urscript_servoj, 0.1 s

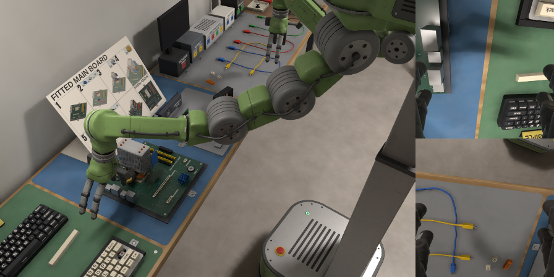R joints 6 -19 79 56 113 156 -3, 479 -236 160, 0 0 -100, -34 94 0, 126, tips 18 -74 147, 18 74 147, -18 74 147, -18 -74 147. L joints 45 40 13 47 141 108 27, 506 647 87, 7 19 -98, -28 94 17, 126, tips 19 74 146, 18 -74 147, -18 -74 146, -18 74 147. Torso joints 742. Base. Camera -146 958 930, 46 -56 -69, -78 -63 -2
servoj([0.0979, -0.3368, 1.3864, 0.9735, 1.9674, 2.7264, -0.0512]) # right
rq_move(0) # right
set_thumb([0.018, -0.074, 0.147]) # right
set_index([0.018, 0.074, 0.147]) # right
set_middle([-0.018, 0.074, 0.147]) # right
set_ring([-0.018, -0.074, 0.147]) # right
servoj([0.7788, 0.6909, 0.2280, 0.8225, 2.4544, 1.8808, 0.4655]) # left
rq_move(0) # left
set_thumb([0.019, 0.074, 0.146]) # left
set_index([0.018, -0.074, 0.147]) # left
set_middle([-0.018, -0.074, 0.146]) # left
set_ring([-0.018, 0.074, 0.147]) # left
set_torso([0.742])
set_base([0.000, 0.000, 0.0000])

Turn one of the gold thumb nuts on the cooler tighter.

servoj([0.0982, -0.3390, 1.3886, 0.9736, 1.9665, 2.7272, -0.0523]) # right
servoj([0.7677, 0.7360, 0.1653, 0.7764, 2.5047, 1.7720, 0.5353]) # left
set_thumb([0.020, 0.073, 0.147]) # left
set_index([0.018, -0.075, 0.146]) # left
